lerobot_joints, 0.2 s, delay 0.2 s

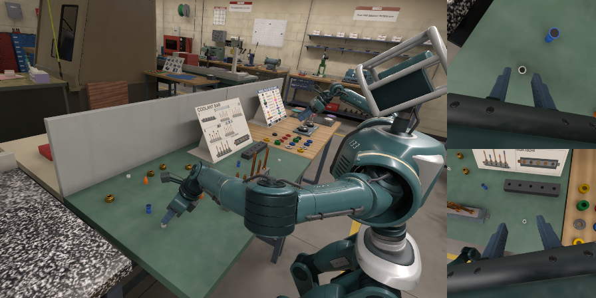R joints 74 101 -50 119 -76 72 1, 400 -405 265, 58 21 -79, 35 -94 1, 50. L joints 106 62 -123 99 -115 56 67, 553 388 54, 48 17 -86, 33 -94 -1, 36. Torso joints 373. Base. Camera 116 829 586, 46 -78 -42, -83 -54 10
{"right_j1.pos": 73.9, "right_j2.pos": 100.8, "right_j3.pos": -49.7, "right_j4.pos": 119.2, "right_j5.pos": -76.3, "right_j6.pos": 71.5, "right_j7.pos": 1.5, "right_grip.pos": 45, "left_j1.pos": 105.9, "left_j2.pos": 61.8, "left_j3.pos": -122.7, "left_j4.pos": 98.8, "left_j5.pos": -115.1, "left_j6.pos": 55.5, "left_j7.pos": 67.4, "left_grip.pos": 33, "t1.pos": 373.3, "forward.pos": 0.0, "left.pos": 0.0, "turn_left.pos": 0.0}

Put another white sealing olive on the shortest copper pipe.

{"right_j1.pos": 73.8, "right_j2.pos": 100.6, "right_j3.pos": -49.6, "right_j4.pos": 119.3, "right_j5.pos": -76.7, "right_j6.pos": 71.7, "right_j7.pos": 1.9, "right_grip.pos": 45, "left_j1.pos": 104.2, "left_j2.pos": 60.6, "left_j3.pos": -122.7, "left_j4.pos": 97.0, "left_j5.pos": -115.5, "left_j6.pos": 54.1, "left_j7.pos": 67.7, "left_grip.pos": 33, "t1.pos": 373.2, "forward.pos": -0.1, "left.pos": 0.2, "turn_left.pos": 0.0}
